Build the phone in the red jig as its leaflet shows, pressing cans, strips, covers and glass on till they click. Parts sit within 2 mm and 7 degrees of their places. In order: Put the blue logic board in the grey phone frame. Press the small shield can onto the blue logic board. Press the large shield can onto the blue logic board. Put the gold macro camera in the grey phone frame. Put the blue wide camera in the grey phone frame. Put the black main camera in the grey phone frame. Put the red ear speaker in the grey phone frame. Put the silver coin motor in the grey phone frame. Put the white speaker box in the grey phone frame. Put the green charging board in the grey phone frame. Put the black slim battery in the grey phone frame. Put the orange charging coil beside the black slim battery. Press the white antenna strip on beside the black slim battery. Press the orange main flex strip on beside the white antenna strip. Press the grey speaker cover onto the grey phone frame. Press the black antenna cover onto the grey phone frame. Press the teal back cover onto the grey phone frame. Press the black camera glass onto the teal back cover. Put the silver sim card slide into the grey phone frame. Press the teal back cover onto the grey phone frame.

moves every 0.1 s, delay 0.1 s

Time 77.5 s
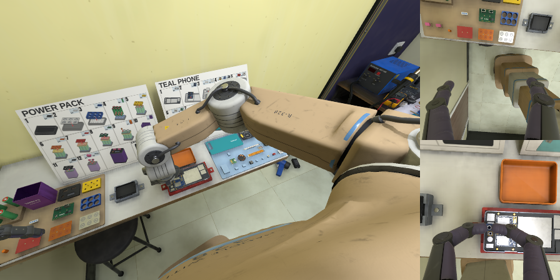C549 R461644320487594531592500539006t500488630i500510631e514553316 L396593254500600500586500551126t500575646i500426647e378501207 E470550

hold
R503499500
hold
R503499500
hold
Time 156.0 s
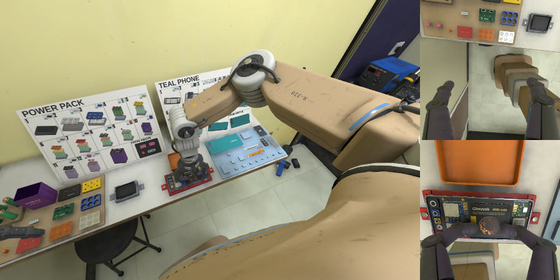C549 R484647323500600500592500539036t500472629i500525630e527544327 L396593254500600500586500551126t500575646i500426647e378501207 E470550

R507486503500504500500t500501500
R514488507499508500500t500502500
R525491514497516499500t500504500i500496499
R534492520495523499500t500505501i500496501
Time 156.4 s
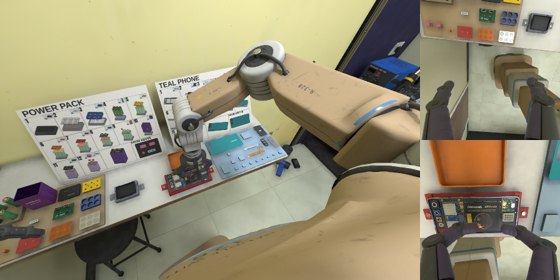C549 R488642326500600499595500530035t500474629i500525630e530541329 L396593254500600500586500551126t500575646i500426647e378501207 E470550

R539493523494526499500t500505498i500492497
R542495524494528500500t500503501i500497501
R542496524494528501500t500502501i500498501
R541496524494527501500t500502501i500498502
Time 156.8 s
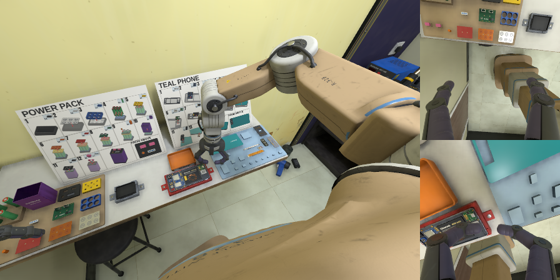C549 R504640336498600490599501490023t500479630i500519629e548540335 L395593254500600500586500551126t500575646i500426647e378501207 E470550

R542497524495528501500t500503500e539498502
R542499523495528502500t500503498i500495498
R540500523495527503500t500509495i500485492
R542501524495528503500t500504500i500496500
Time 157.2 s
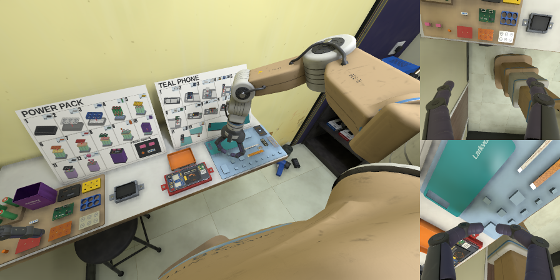C549 R522639347490598484586501449016t500483629i500515630e567539336 L395593254500600500586500551126t500575646i500426647e378501207 E470550

R541502523496527503500t500502502
R541503522497527504500t500497502i500503503
R538503520497525504500t500502499i500495498
R534504518498523504500t500500501i500501501
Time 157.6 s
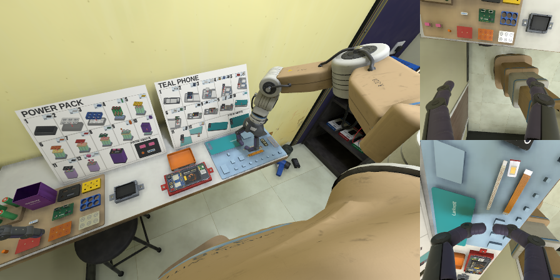C549 R540641357478596485558500418010t500485629i500511630e583542332 L395593254500600500586500551126t500575646i500426647e377501207 E470550

R523506513499516503500t500503499i500497499
R514507508500510501500t500500501i500503502
R506504503500505500500
Rt500500501
